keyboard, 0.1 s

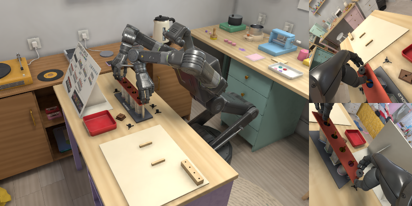R -191 749 1352, 0 100 0, -53 0 -85, 36, tips 15 21 124, 24 72 125, 6 72 125, -9 40 65, -22 39 59. L -59 748 1115, 0 100 0, -40 0 92, 36, tips 15 -22 124, 23 -72 125, 7 -72 125, -10 -41 66, -22 -39 59. Base. Camera 878, 0 57 82, 100 0 0

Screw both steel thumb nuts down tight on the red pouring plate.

R> q1 x19 thumb 0 3 0 index 0 -4 0 middle 0 -3 0 L> s1 q1 x20 thumb 0 -3 0 index 0 3 0 middle 0 3 0
